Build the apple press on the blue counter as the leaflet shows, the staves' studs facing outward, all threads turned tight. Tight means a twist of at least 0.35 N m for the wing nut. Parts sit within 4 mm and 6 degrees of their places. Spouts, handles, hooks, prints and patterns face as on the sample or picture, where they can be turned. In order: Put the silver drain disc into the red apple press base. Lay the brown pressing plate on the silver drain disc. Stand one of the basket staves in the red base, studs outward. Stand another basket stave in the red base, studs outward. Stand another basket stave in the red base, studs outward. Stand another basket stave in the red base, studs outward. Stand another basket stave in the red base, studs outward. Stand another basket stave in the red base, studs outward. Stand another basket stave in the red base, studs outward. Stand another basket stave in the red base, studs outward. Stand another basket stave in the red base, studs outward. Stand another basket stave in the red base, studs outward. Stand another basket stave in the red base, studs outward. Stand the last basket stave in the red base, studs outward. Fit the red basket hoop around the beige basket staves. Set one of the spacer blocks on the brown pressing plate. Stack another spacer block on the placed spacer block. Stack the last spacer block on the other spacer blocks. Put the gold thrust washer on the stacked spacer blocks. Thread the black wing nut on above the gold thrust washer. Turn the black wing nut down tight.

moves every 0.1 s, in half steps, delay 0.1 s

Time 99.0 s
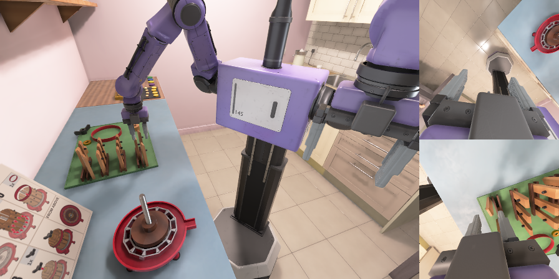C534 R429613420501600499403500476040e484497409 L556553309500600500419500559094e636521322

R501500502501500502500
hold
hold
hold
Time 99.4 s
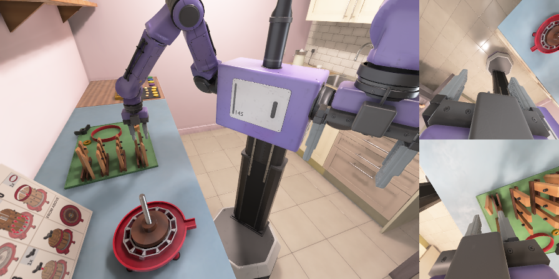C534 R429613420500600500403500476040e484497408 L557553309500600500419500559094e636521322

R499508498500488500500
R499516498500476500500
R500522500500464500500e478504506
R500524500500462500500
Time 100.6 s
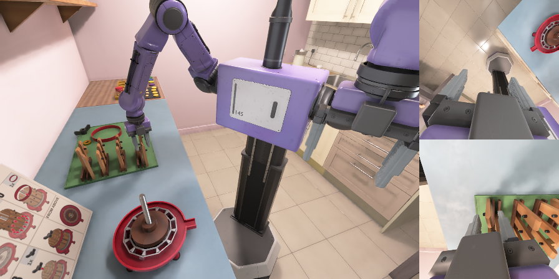C534 R428627420500600500416500446027e470501411 L556553309500600500419500559094e636521322

R500504500500500500500
R500500500
R500500500500500500473
hold
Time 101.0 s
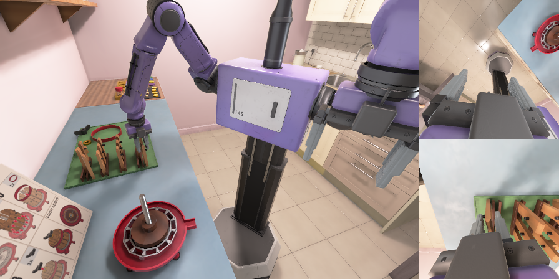C534 R429628420500600500416500446013e470501411 L557553309500600500419500559094e636521322

hold
hold
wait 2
R500472500e527490494
R502446499500502500500e554480490
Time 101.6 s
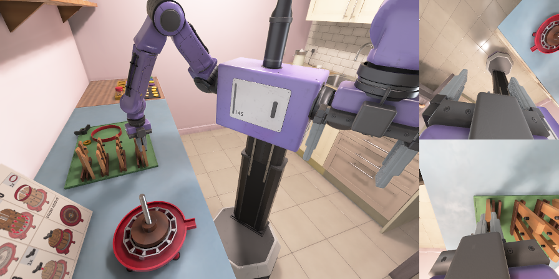C534 R429628420500600501416500446010e470501411 L556553309500600500419500559094e636521322

R501422490500514500500
R504420479500530500500
R506430462500542500500
R505444447500548500500
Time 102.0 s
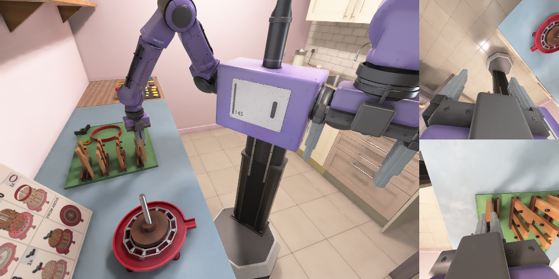C534 R429617418499600500411500454010e484497408 L557553309500600500419500559094e636521322

R504460434499548498500e548496487
R504470426499548498500e531494498
R506478421499548498500e516490507
R506484421500548500500e511494508
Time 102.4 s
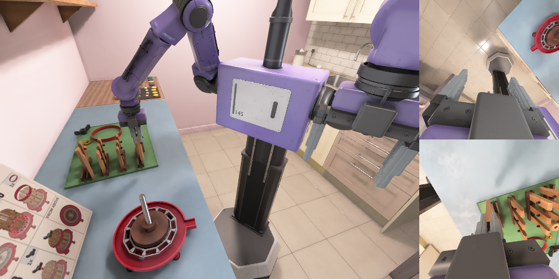C534 R430610407500600501402500480010e491496406 L556553309500600500419500559094e636521322

R508488420500550500500e505496504
R507492418500550500500e499500503
R507494418498550501500e496500500
R507496418498548501500e492504498
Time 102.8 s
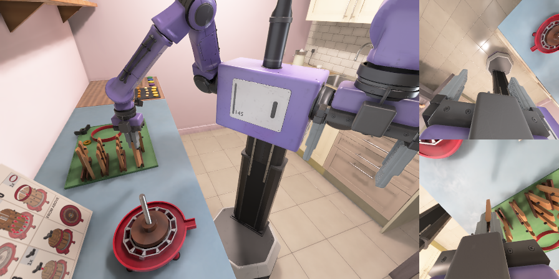C534 R431608394500600501400500508010e491496407 L557553309500600500419500559094e636521322

R507496418497548499500e490504494
R507496418499550498500e487508493
R507496418499550498500e483510491
R507498418500550500500e483510491
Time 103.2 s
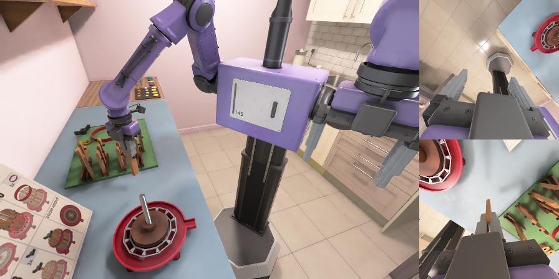C534 R432607380500600501406500535010e490497405 L557553309500600500419500559094e636521322

R507498418498548501500e482510489
R507498418498548501500e480512488
R509498419498548501500e479516487
R509496419500550500500e479518487
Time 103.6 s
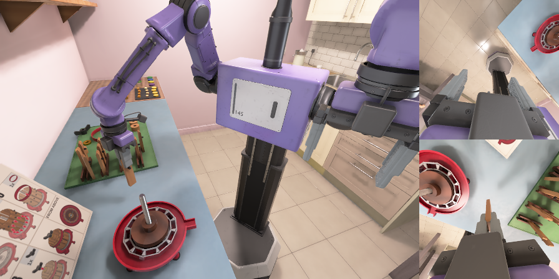C534 R433607367500600501420500560010e487499403 L556553309500600500419500559094e636521322

R511498418500550500500e479520484
R511496418498550501500e480522481
R514498419498550501500e487524477
R517498419498548501500e487526477
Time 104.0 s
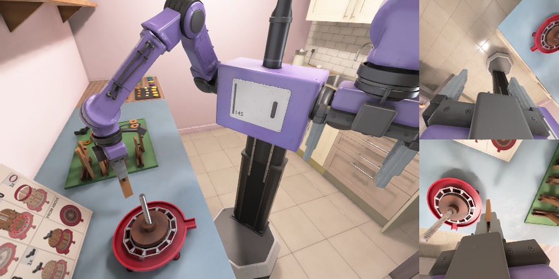C534 R435606353500600501440500580010e483503400 L556553309500600500419500559094e636521322

R520496422500548500500e487526477
R523496423499548498500e489528476
R526496423497550499500e491528475
R530498423498550501500e492530477
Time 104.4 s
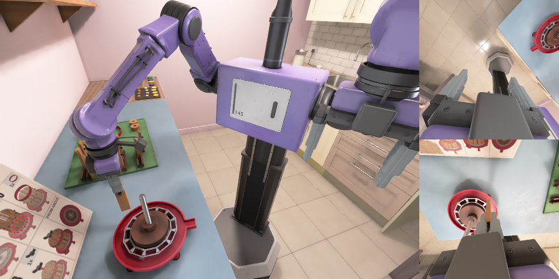C534 R438606340500600501464499593010e482508396 L556553309500600500419500559094e636521322

R537498427498550501500e491528480
R542498428500548500500e491528480
R545498433500548500500e494528481
R549502436500548500500e494530478
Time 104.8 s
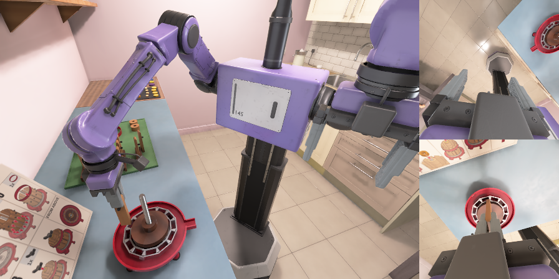C534 R444606328500600500491500600010e480513392 L556553309500600500419500559094e636521322

R550510438498550501500e494534478
R547520441498548501500e493538476
R534532455498538501500
R520538475500528500500
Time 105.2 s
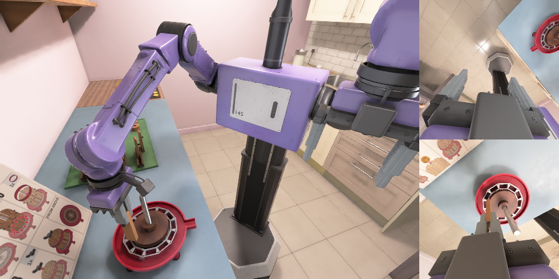C534 R451607319500600500516500599010e480517389 L557553309500600500419500559094e636521322

R508530491
R502516499
hold
hold
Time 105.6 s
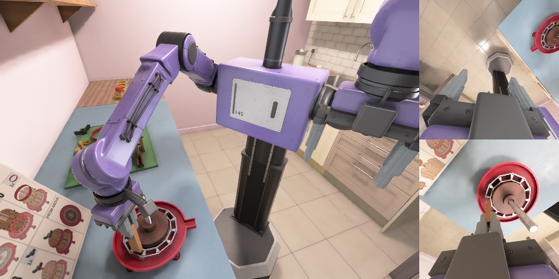C534 R454612315500600500528500596010e480521387 L556553309500600500419500559094e636521322

hold
hold
R499506498499500498500
R499512498
R500518500
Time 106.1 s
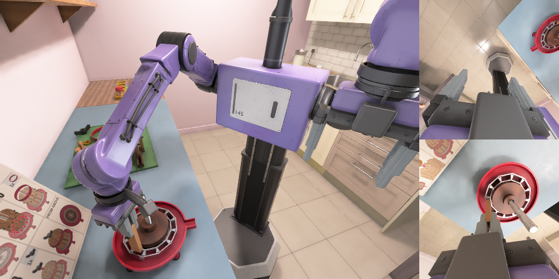C534 R454612315500600500528500596010e480522387 L557553309500600500419500559094e636521322

R500522500
R500526500498500501500
R500530500e491514496
R500526500e486512499
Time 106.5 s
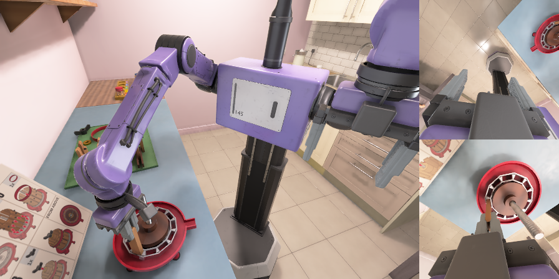C534 R454616315500600500528500596010e479524386 L556553309500600500419500559094e636521322

R500520500e484512500
R500512500
hold
R500502500
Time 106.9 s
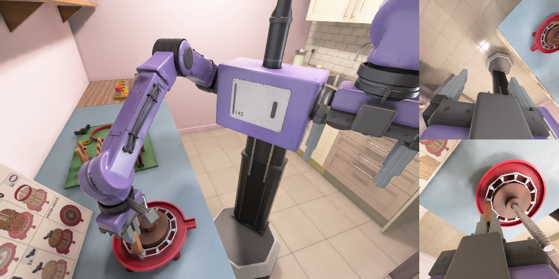C534 R454619315500600500528500596010e477525386 L556553309500600500419500559094e636521322

hold
hold
hold
R500502500500500500515
hold
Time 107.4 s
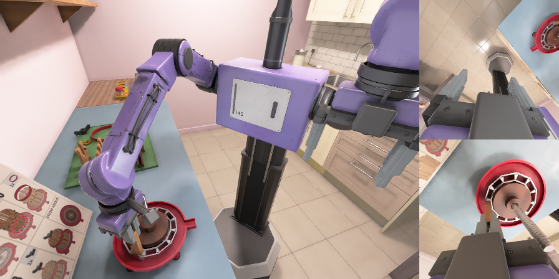C534 R454619315500600499528500596010e477525386 L557553309500600500419500559094e636521322

hold
hold
hold
hold
